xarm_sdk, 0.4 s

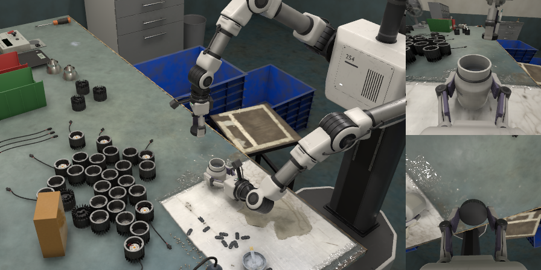R 592 -321 110, 0 -2 -100, -34 -94 1, 56. L 649 -141 56, 0 -98 -17, -100 0 0, 65. Camera 1404 722 1060, -50 -63 -59, -80 60 4
right.set_servo_cartesian([591.6, -320.6, 109.6, 179.1, -0.3, -20.0])
right.set_gripper_position(498)
left.set_servo_cartesian([648.8, -140.5, 56.4, 179.0, -80.0, -88.8])
left.set_gripper_position(575)

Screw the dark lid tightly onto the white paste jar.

right.set_servo_cartesian([623.6, -220.1, 130.0, 180.1, -0.1, -20.0])
right.set_gripper_position(412)
left.set_servo_cartesian([648.9, -140.1, 56.1, 178.9, -79.9, -88.8])
left.set_gripper_position(487)
